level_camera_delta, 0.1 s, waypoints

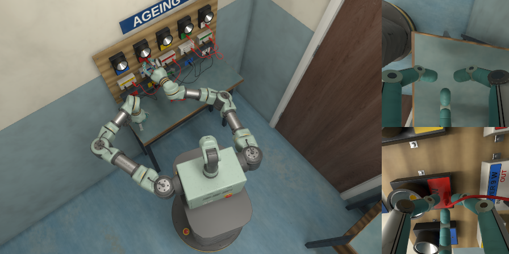R -280 1159 995, -60 -4 80, -51 79 -34, 22, tips 0 -19 147, 17 10 147, -16 9 146. L -350 1415 741, 0 100 0, -97 0 24, 30, tips 0 23 132, 20 -11 132, -20 -11 132. Base. Camera 2298, -3 89 45, 100 3 0

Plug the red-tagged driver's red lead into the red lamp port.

R515500478500500500502t500499500i500499500m500500500 L500500500499502500501t500499500i500500500m500500500 B500500500
